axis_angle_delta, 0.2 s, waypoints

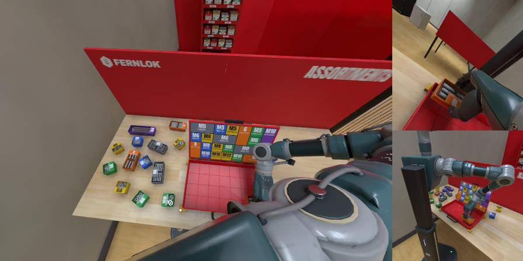R 86 -305 92, -29 13 -95, -86 40 32, 48, tips 15 15 124, 23 78 125, 6 78 126, -10 43 56, -22 42 51. Base. Head -20 55. Camera 118 -30 712, 54 -19 -82, -34 -94 0

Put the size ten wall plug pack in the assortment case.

position: -0.3 -0.1 -3.6; rotation: -0.32 -0.56 -0.76 1.1; gripper: 3.4; thumb: 0.1 2.0 -0.3; index: -0.1 -0.8 -0.1; middle: 0.0 -1.1 -0.2; ring: 0.0 -0.1 0.0; little: 0.0 0.0 0.0
base: 0.0 0.0 0.0
